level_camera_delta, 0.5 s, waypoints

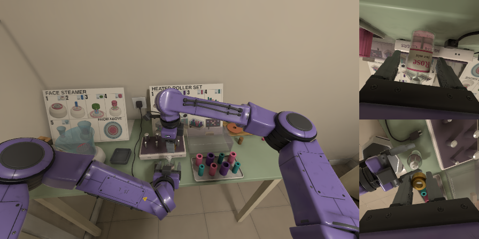R -31 439 363, 0 100 0, 14 0 99, 30. L -45 559 349, 5 48 88, -100 0 6, 75. Base. Camera 618, 0 64 77, 100 0 0

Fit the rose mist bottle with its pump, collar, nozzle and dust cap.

R486520491500471500470 L499501500501499500460 B500500500
